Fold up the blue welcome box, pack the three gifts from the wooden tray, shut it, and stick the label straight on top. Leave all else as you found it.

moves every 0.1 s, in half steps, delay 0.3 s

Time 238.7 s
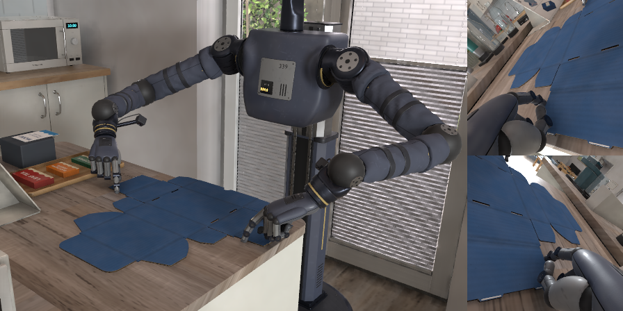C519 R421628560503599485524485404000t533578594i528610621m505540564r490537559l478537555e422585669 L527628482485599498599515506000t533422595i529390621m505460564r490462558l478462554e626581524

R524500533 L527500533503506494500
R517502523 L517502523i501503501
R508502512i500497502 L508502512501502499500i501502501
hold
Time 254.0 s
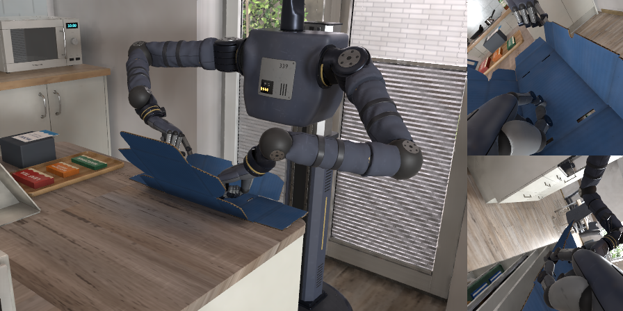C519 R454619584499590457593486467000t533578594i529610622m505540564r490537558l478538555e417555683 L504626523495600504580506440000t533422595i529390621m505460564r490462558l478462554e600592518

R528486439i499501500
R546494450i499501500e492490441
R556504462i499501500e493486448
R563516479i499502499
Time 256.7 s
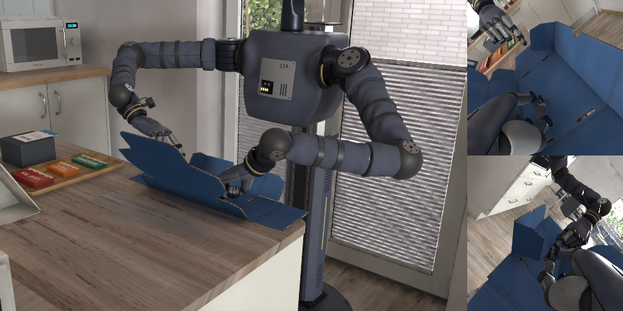C519 R450614569515597480584477450000t533578594i529610621m505540564r490537558l478538555e414555664 L504626523495600504580506440000t533422595i529390621m505460564r490462558l478462554e600592518

R471514496528520485500
R473514494528520485500e499494480
R473512491525520485500e499494477
R473512491525520485500
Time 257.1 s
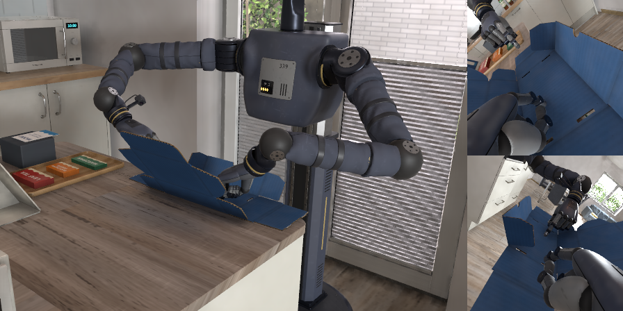C519 R442617572526596494571477433000t533578594i528609621m505540564r490537558l478538555e414555663 L504626523495600504580506440000t533422595i529390622m505460564r490462558l478462554e600592518

R474512493528520485500
R474512493528520485500
R474512493525520485500e500514479
R476510491525520485500e502516483
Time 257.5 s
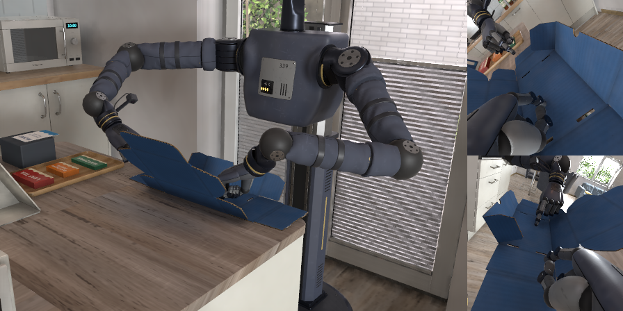C519 R437619571537593508557484420000t533578594i528609621m505540564r490537558l478538555e414555658 L504626523495600504580507440000t533422595i529390621m505460564r490462558l478462554e600592518

R474512484523518486500e503518473
R473516473518514489500e505522464
R480520463511508494500e508524459 Li497517504
R489520455e509524451
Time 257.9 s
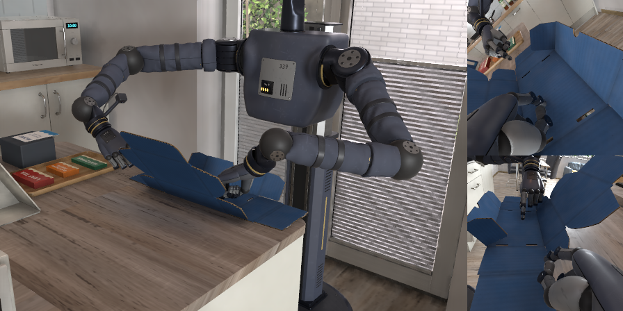C519 R433620571549585518543495410000t533578594i528609621m505540564r490537558l478538555e414558653 L504626523495600504580506440000t533422595i529390621m505460564r490462558l478462554e600592518

R508512461e507522466
R530498476e503510497
R545482498496500504500e494492527
R550470519489500509500e490478561 Li497518504
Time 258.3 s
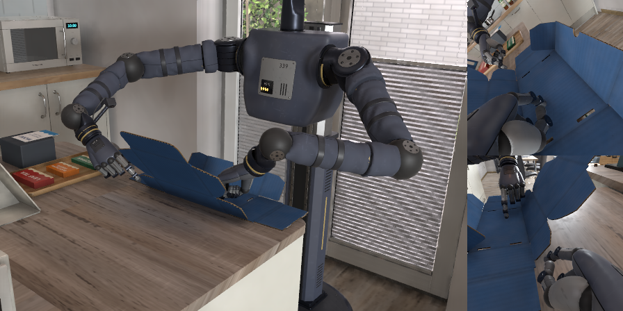C519 R430623563554581522538499408000t533578594i528609621m505540564r490537558l478538555e416563644 L504626523495600504580507440000t533422595i529390621m505460564r490462558l478462554e600592518

R549470523481500512500i501501500e490476570
R547476513474500517500
R547484496473500521500
R546492485474498522500i502501500 Li497518504
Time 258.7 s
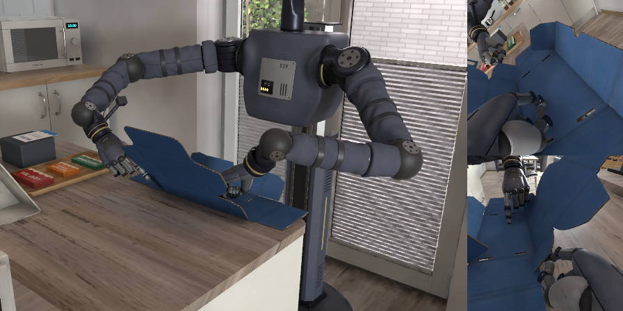C519 R440619564550585517538496408000t533578594i528609621m505540564r490537558l478538555e414560654 L504626523495600504580507440000t533422595i529390621m505460564r490462558l478462554e599592518

R544498472476496524500 Li497518505
R544502461476496527500i502502499 Li497519505
R539510449480498528500e500478459
R531518439484498529500 Li497518505
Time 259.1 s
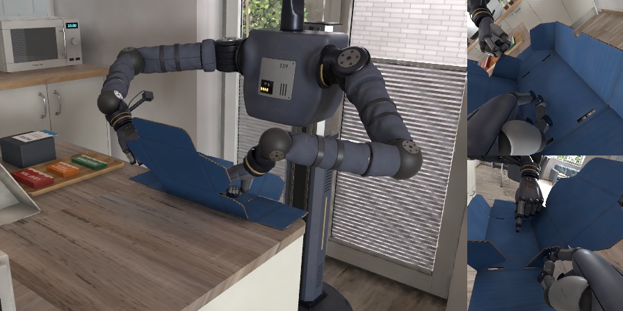C519 R450616563535594499541484410000t533578594i528609622m505540564r490537558l478538555e414558660 L504626523495600504580506440000t533422595i529391621m505460564r490462558l478462554e599592518

R513504471491498522500
R489480530496500510500
R472458569496498507500
R467444575493496507500i499500500
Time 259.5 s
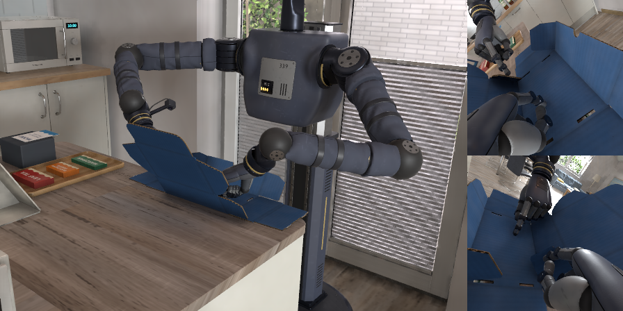C519 R457618552515598486547481414000t533578594i530610621m505540564r490537558l478538555e414553651 L504626523495600504580506440000t533422595i529390621m505460564r490462558l478462554e600592518

R466438567491494510500
R466436561489492515500i499499500
R474452544491494513500e515486570
R487480518
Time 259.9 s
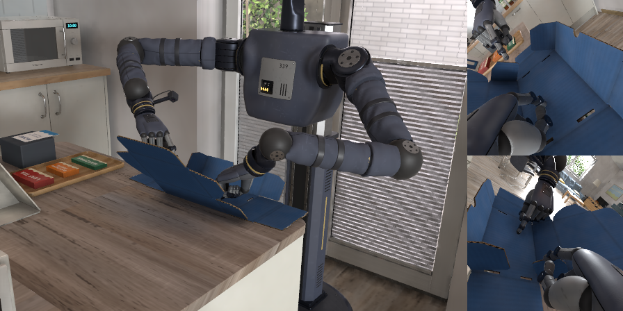C519 R451608566509598482549480415000t533578594i530611621m505540564r490537558l478538555e415549671 L504626523495600504580506440000t533422595i529391622m505460564r490462558l478462554e600592518

hold
R497504494 Li497517504
hold
Rt500498503m500500501
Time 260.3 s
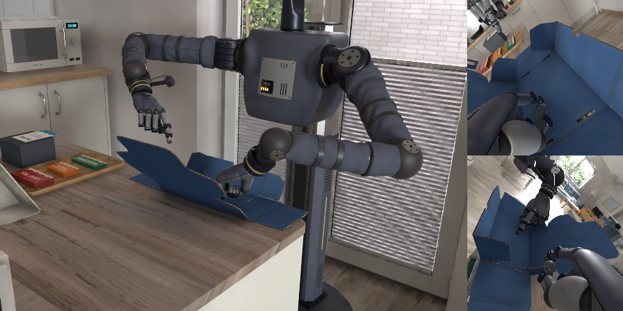C519 R447600574502597476553479418000t533578594i529610621m505540564r490537558l478538555e416547680 L504626523495600504580506440000t533422595i528391622m505460564r490462558l478462554e600592518

Rt499483517i498499501m500498513r500501501
Rt492450532i496497503m500513544l500500501
Rt488424527i495494504m500547558r500501504l500500502
Rt486437513i497496502m501559544r500501504l501500502
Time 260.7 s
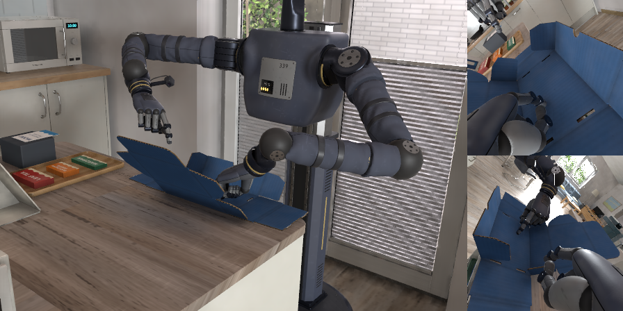C519 R447600574503597477553479418000t533577596i529610621m505540565r490537558l478538555e416548680 L504626523495600504580506440000t533422595i528390621m505460564r490462558l478462554e600592518

Rt488455497m501548517r500502506l501501504
Rm501527501
Ri500503499m500513499
hold
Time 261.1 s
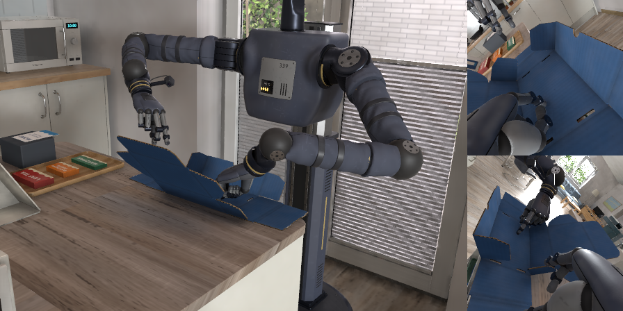C519 R447600574503597477553479418078t520503627i524604625m506587626r490539563l479538557e416548680 L504626523495600504580507440000t533422595i529390621m505460564r490462558l478462554e600592518

Rm500503500
Li497517504
R500500494t500505501i500497501m500497500 L504528496
R530492479508502500500i500495501m500495500 L506508500
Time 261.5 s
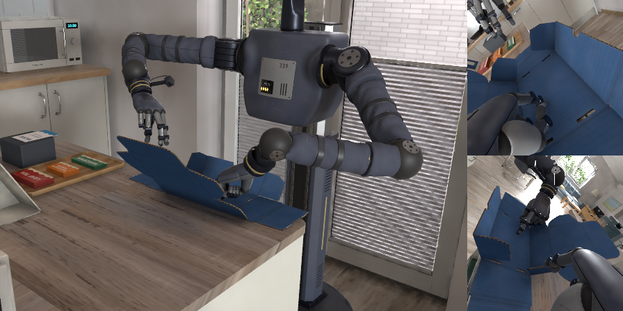C519 R447600574503597477553479418096t515488623i524605624m506606625r490540566l479539560e416548680 L504626523495600504580507440000t533422595i529390621m505460564r490462558l478462554e600592518

R567482459517504502500t500507501i500493501m500493500 L507482504
R588474448521504503500t500507501i500492500m500495500e489452393 L512460505i499515504
R595472446523506502500t500508500i500495498m500493500e500442378 L517442505i501504501
R594480450520506502500t500505500i500497498m500488500e511448375 L533428503i502492499
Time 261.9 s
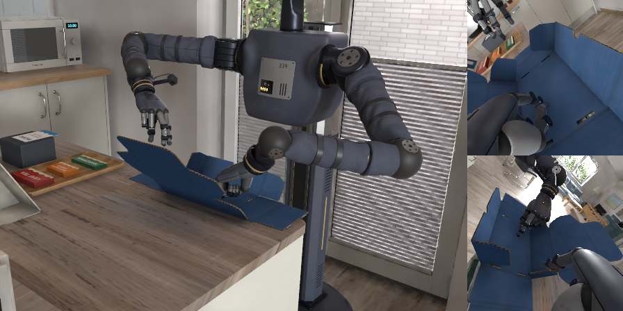C519 R454598570502598483552484416091t515494624i524597627m506601625r490540566l479539560e415544672 L504624524498600502580503440000t533422595i526401624m505460564r490462558l478462554e599591518

R590490452517506502500t500506500i500493499m500488500e519456382 L549418496i502489498
R584512449510504501500t500511500i500495500m500489500e525476387 L563422490i501489497
R578536447t500509500i500496500m500499500r500500499l500500499e528498395 L570434488500500500500i501492497
R563558452501500499500t500501500i500499500m500499500r499500500l500500499e526520410 L571460494498502511500
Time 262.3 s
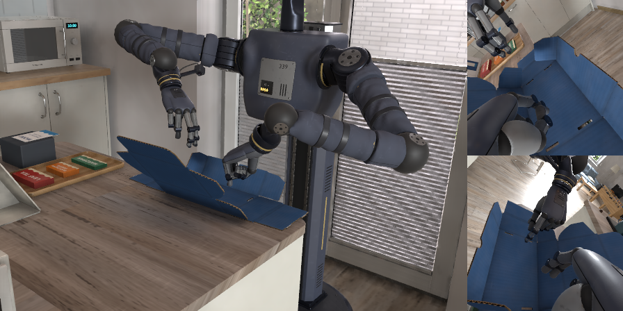C519 R474594559500600498549498413073t515502624i524591625m506589625r490540566l479539560e417533646 L511609524499600500580500441000t533422595i528399624m505460564r490462558l478462554e604584515

R544572461t500504500i500495500m500495500l501500500e519532431 L566490498494504527500i501497499
R521586474m500495500r500500501l500500501 L567512501493504534500
R504596484t500504500i500495500m500495500 L568522503492504536500
R495582493t500503500i500498500 L562522503492506533500
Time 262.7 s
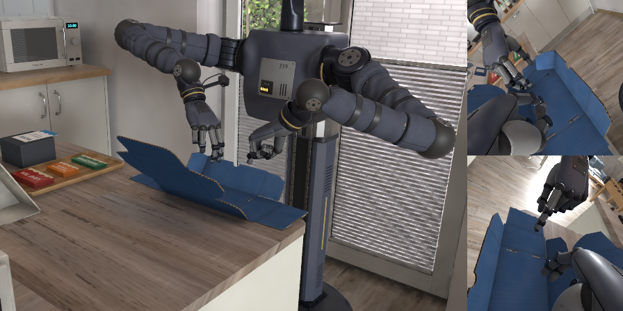C519 R488605549500600501549501413062t515509625i523586625m506585625r490540566l479539559e422536626 L526600522490599497579507439000t533422595i529391622m505460564r490462558l478462554e622575520

R494556497t501517498i500491499m500491498r500500498l500500498 L554520503491506530500
R494538497t500501500i500499500m500499500r500500499l501500500 L548522503493504529500e537360539
R496536499t500498500i501500500r500500501 L550530505491502530500e524402539
R499534499i500503501r500500501l500500501 L549542509491502527500e523454534
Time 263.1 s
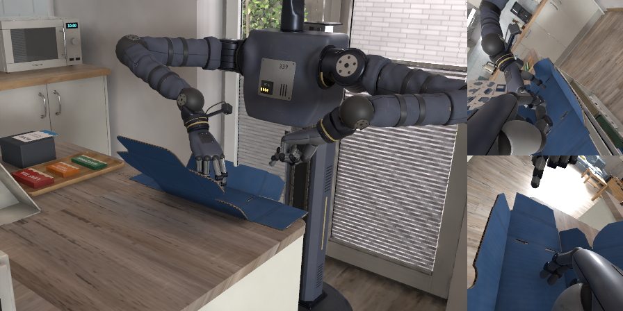C519 R488621546500600501549500413047t515517624i523579625m506578625r490540566l478539560e423547621 L538604523465593492573522436000t533422595i529390621m505460564r490462558l478462554e645551533

R497536503t499493501 L538564524494502516500
Rt499493501m500503500 L516578530
Rt499493501i501505500 L483572522
Rt499492502m501503501 L459550503
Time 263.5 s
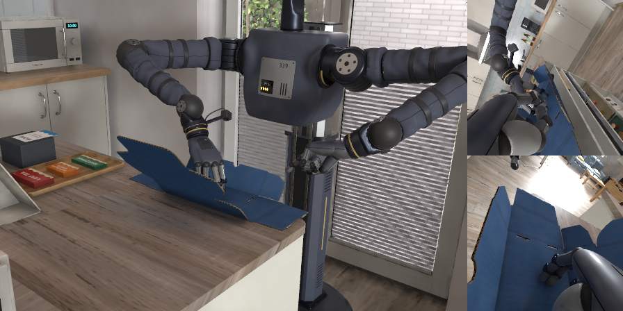C519 R488623546500600499549499413044t515518623i523576625m506577625r490540566l479539560e423548621 L548613526449585487568531433000t533422595i529390621m505460564r490462558l478462554e649538539

R493536505501500501500i501507501 L455514478
Rt499491501i501506501 L459486462
Rt499491501 L450470463
Rt499490501 L439468474i499500500
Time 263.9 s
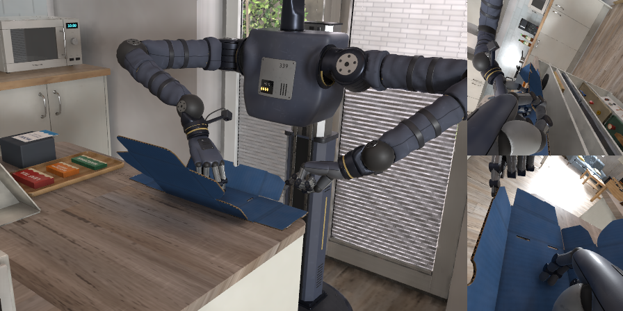C519 R489623545500600499549500413047t515517624i524579625m506579625r490540566l478539560e424548620 L542623528449585488567531433000t533422595i529390621m505460564r490462558l478462554e646549534

Rm500503501 L434472492
Rt499490501 L433482512
Rt499489501 L435494530i498497499
L444504544
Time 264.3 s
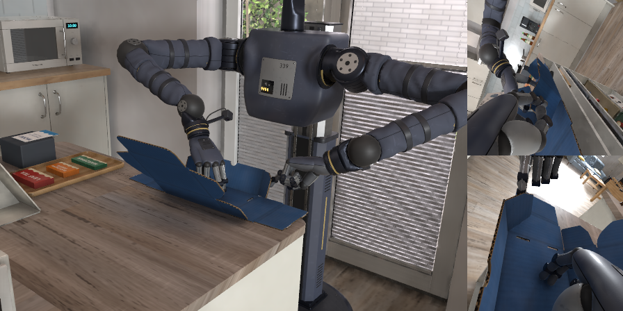C519 R489623545500600499549500413047t515517624i524579625m507579625r490540566l478539560e424548620 L531617523449585488567530433000t533422595i530392622m505460564r490462558l478462554e642559530

Rt499488501 L460516553
Rt499488500i501504500 L474522552i500497498
Rt499487500 L486514530i501498499
L493504507501500501500
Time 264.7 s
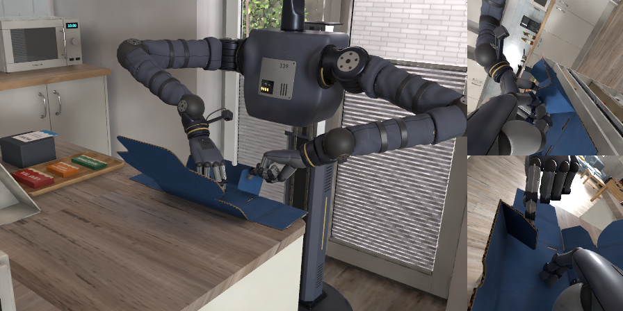C519 R489623545500600499549500413048t515517625i524579625m507579625r490540566l478539560e424548620 L520617532449585487567530433000t533422595i527391622m505460564r490462558l478462554e635568526

Rt499487500m499503501 L497502497i502499500
Rt499487500
Rt499486500
Ri500503501m500504501
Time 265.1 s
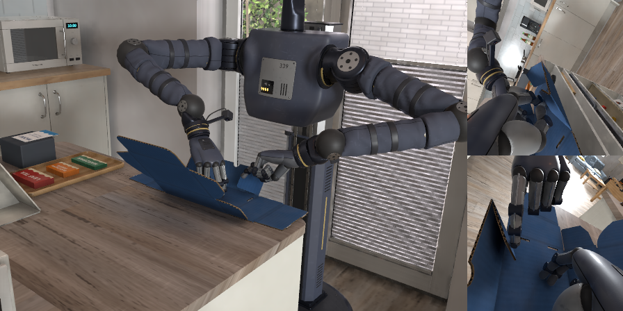C519 R489623545500600499549500413049t515516624i524580625m506579625r490540566l478539560e424548620 L518619536448585488567531433000t533422595i528389621m505460564r490462558l478462554e635570526

Rt499486501 Li501501500
L496504496
Rt499486501i500503500 L494506495
Li501501500
Rt499485500i500502500
Li500501501
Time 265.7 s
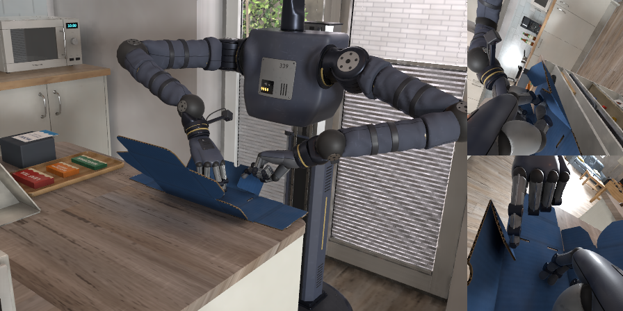C519 R489623545500600499549499413049t515516624i524580626m506580625r490540566l478539560e424548620 L518619536448585488567531433000t533422595i529389621m505460564r490462558l478462554e634570526

Rt500485500 Li500501501
Rt500484500 L502494480505500494500
Rm500502501 L513478441516500485500
Ri499501500 L520470418525498479500
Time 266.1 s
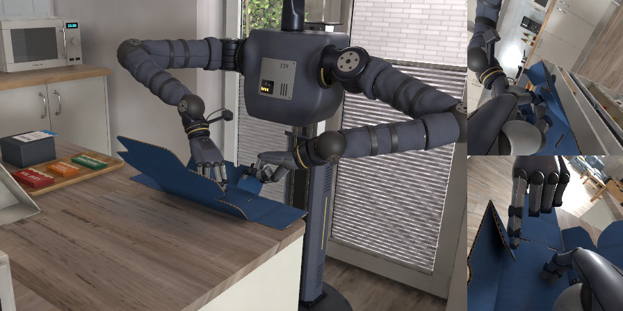C519 R489623545500600499549499413050t515515624i524580626m506580625r490540566l478539560e424548620 L518619536448585488567531433000t533422595i529390621m505460564r490462558l478462554e634571526

Ri499500500 L521480424526496475500
L520494434524496471500i500499500e478500483
L518502438523496469500e472502480
L516506444523494469500
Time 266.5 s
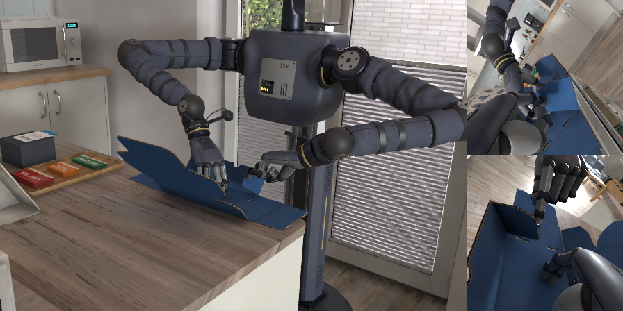C519 R489623545500600499549499413050t515515624i524580625m506579625r490540566l478539560e424548620 L523615523461592501573532439000t533422595i529391622m505460564r490462558l478462554e633569524

L513510453523490472500
Rm501502501 L509512460523486475500
L504512466524482476500
Ri500499500 L501514469523480478500
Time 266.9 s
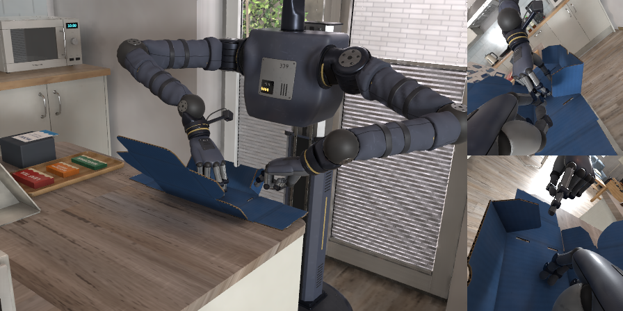C519 R489623545500600499549499413050t515515624i523580625m506579625r490540566l478539560e424548620 L528616512480597516581525448000t533422595i529390622m505460564r490462558l478462554e626571520

L499514472523480478500
L500512473523480478500
L500510473522478479500
L497512473522478479500
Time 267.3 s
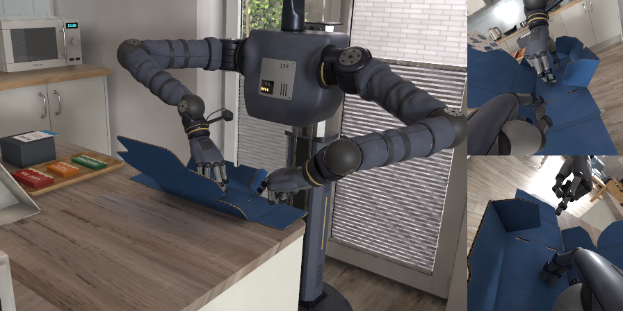C519 R489623545500600499549499413050t515515624i524580625m506579625r490540566l478539560e424548620 L530618506493594532591519464000t533422595i529390622m505460564r490462558l478462554e621573518

L497512473525480479500
L496510472523480481500
L492510471520482481500
Rt500485500i500499500 L482514470516486485500
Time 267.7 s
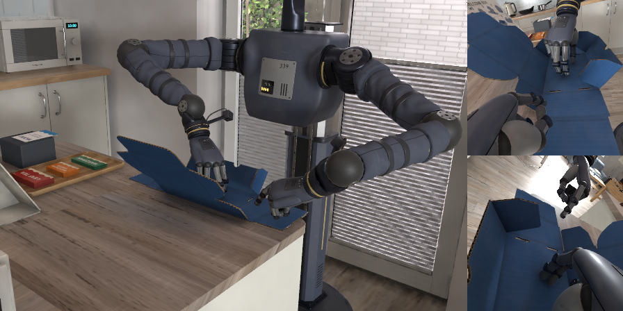C519 R489623545499600499549499413050t515515624i524580625m507579625r490540566l478539560e424548620 L531620501500588548598509482000t533422595i529390622m505460564r490462558l478462554e617574516

Rm500503501 L463522466
L454520479
Ri500498500 L454508506e471502493
R489536512 L470492533496500502500
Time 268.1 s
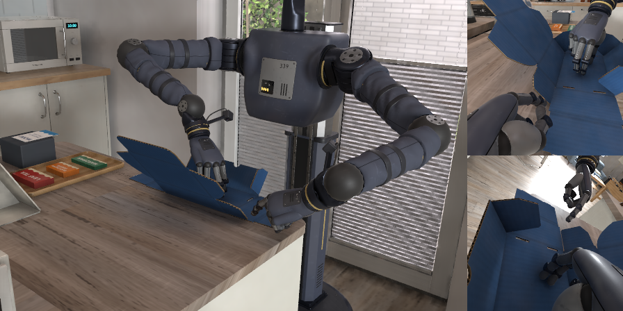C519 R489623545499600499549499413050t515515624i524580625m507579625r490540566l478539560e424548620 L528623495503581559600501493000t533422595i529390622m505460564r490462558l478462554e608577514

Rt499486500 L495474550492500503500
L505466556485500511500
L498470555478500518500i500500499
Rm499503500 L485478549473500521500
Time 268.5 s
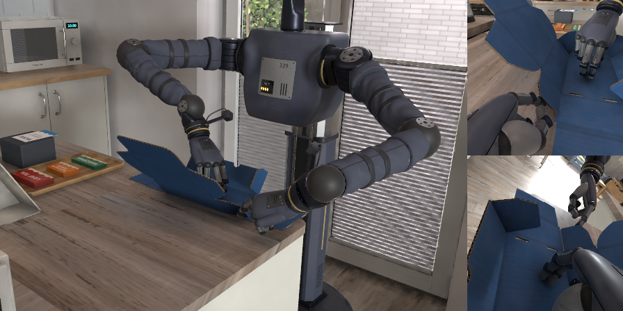C519 R489623545500600499549499413050t515514624i524580625m507579625r490540566l478539560e424548620 L522621500503583556600502492000t533422595i529390622m505460564r490462558l478462554e609576514

L475484542470502521500
L464492540468502517500
Rt500490500 L452500535467502516500i502498499
Rt500501500i500497500m501498500r500500499l501500499 L440508527467504513500i502497499
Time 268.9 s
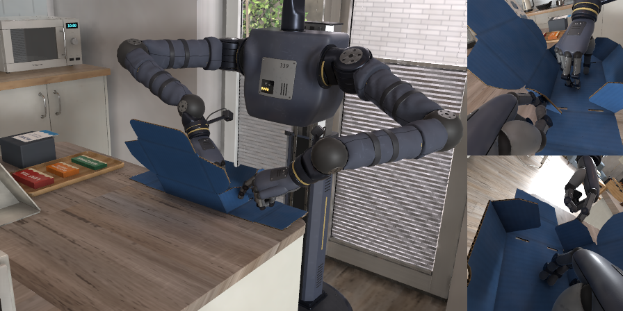C519 R489623545500600499549499413051t515515624i524580625m506580625r490540566l478539560e424548620 L520616511490592538599514490000t533422595i528392622m505460564r490462558l478462554e620573518

Rt500508499i500495499m501495499r500500497l501500497 L430518517466504507500e460514485
Rt501511499i499493499m500493499 L454510506473502503500e474502487
Rr500500497l501500497 L517484499486500501500
Rt500506500i499494500m500498500r500500497l501500497 L568458494493500502500
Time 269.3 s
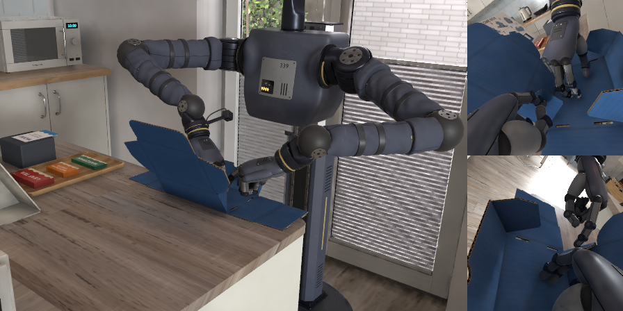C519 R489623545500600499549499413050t515516624i524581625m506580625r490540565l479539559e424548620 L508618516483597514597519484000t533422595i529391621m505460564r490462558l478462554e617574516

Rt500502501i500496501m500501501r500500497 L582446491492504503500
Rt500501501m500502501r500500497l500500498 L577442489487506505500i499500500
Rt500500501i500498500m500502500r500501499l500501499 L570440488483508506500i499501501
Rt500500501m500502500 L555450490486506506500
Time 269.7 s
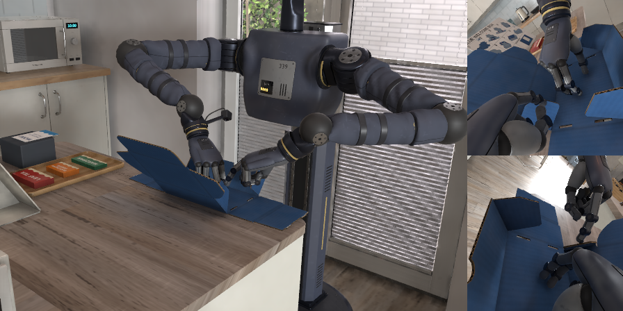C519 R489623546500600499549499413044t515518623i523579625m506575624r490540561l479539555e423548621 L518610516481598505596519481000t533422595i530389621m505460564r490462558l478462554e627567520

Rt500499501i500499500m500502500r499501501l500501501 L528474493493504505500
Rr499501502l500500502
Rr500500503l500500502 L496504496501500499500
Rt500498500l500499502
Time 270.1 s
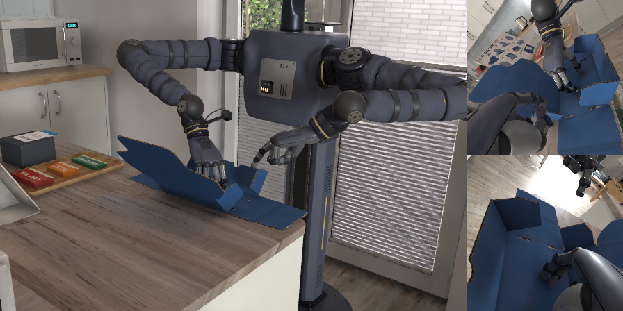C519 R489623546500600499549499413045t515518624i523579625m506577625r490540560l479540554e423548620 L530599514476597495594522475000t533422595i529390622m505460564r490462558l478462554e639557527

Rr500500502
Rl500500502 Lt500501502m500500501
Rt500498501 Lt499514514i498501501m500501511
Rr500500501 Lt495537528i497502502m500492538r500500502l500500501
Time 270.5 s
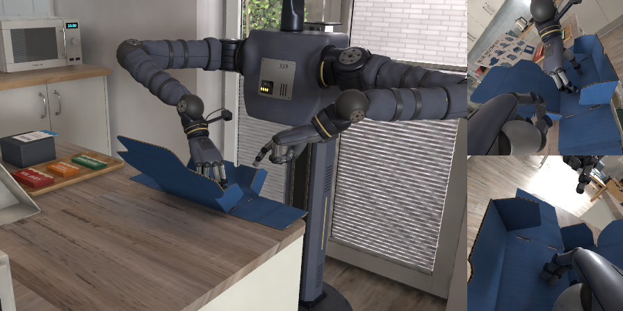C519 R489623545500600499549499413046t515517623i523579625m506578625r490540563l478539557e423548621 L530600514477597496594521475000t533422595i529390622m505460564r490462558l478462554e639557527

Lt489573528i496504502m500464555r500500503l501500502
Lt487571516i496504502m501441547r500498506l501499504
Lt487553501i498502501m501448523
Lt492526495m501470504
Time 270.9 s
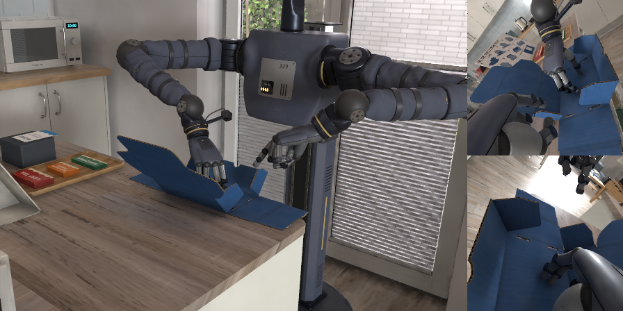C519 R489623545500600499549499413046t515517623i523579625m506578625r490541564l478540558e423548621 L530600514477597496594521475021t528458623i526392623m505453603r490462560l478462555e639557527

Lm500484499l500500501
Lr500499502l500500501
Lm500495500
Ri500500501
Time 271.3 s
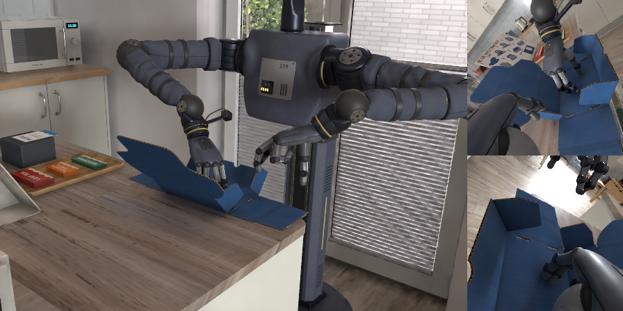C519 R489623545500600499549499413046t515517623i523579625m506578625r490541564l478540558e423548621 L530600514477597496594521475096t516511623i524394624m506399625r490460565l479461558e639557527

L496502496t500495501i500503501m500503500
R493514507m500501500 L468486503492504506500i500505501m500505500
R495490509t500497501i500502500m500502500r500500501l501499501e499482504 L433466512481508515500t500494501i500507501m500507500
R496466507t500495501i501502500m500503501 L413454518474510520500t500493501i500506500
R500442508t500496500m500503500r500500501 L415452522473512521500t500493500i500507500m500507500
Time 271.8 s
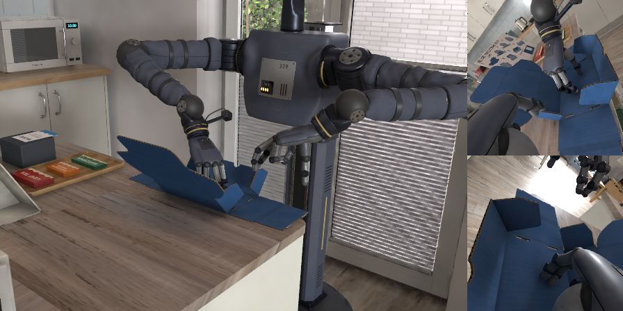C519 R489623545500600499549499413046t515518624i523579626m506578625r490541564l478540558e423548621 L529599514476597495594522474096t515510624i524396625m506395625r490460566l478461559e638558526

R503424514i500501500m500502500 L416452524473512521500
R508410518 L416456521473510521500t500494500i500505500m500507500
R508406518500502500500 L417472511473510521500t500494500i500505500
R511412515500504500500t500501500i500499500m500499500e504444520 L419492502471510520500t500494500i500507500m500507500e437526477
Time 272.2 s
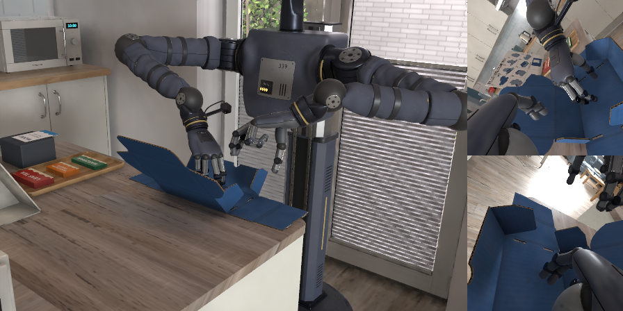C519 R488615547500600500549500413054t515512624i524582626m506581625r490541566l479539559e422540624 L510589517462590480588528462082t515501624i524405625m506403625r490460566l478461559e625564518

R513434509493512499500e505454515 L420506495470508518500t500495500
R513458504486522498500t500502500i500498500m500498500 L422512491470506518500t500495500i500505500m500507500
R510472501483528498500t500505500 L423518489470508518500t500495500i500505500
R511474499483530498500t500502500 L423520487470508518500t500493500i500507500m500507500
